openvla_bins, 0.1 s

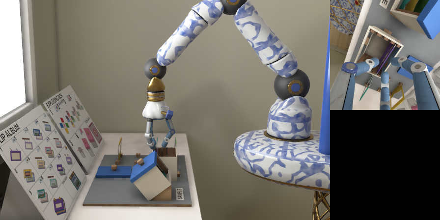R -27 113 1427, 2 98 20, -100 2 2, 30, tips 0 -23 147, 20 11 147, -20 11 146. Base. Camera 528, 1 -98 -21

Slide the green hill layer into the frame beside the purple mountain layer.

131 124 135 130 127 133 54 128 128 128 128 128 128 128 128 128 128 128 128
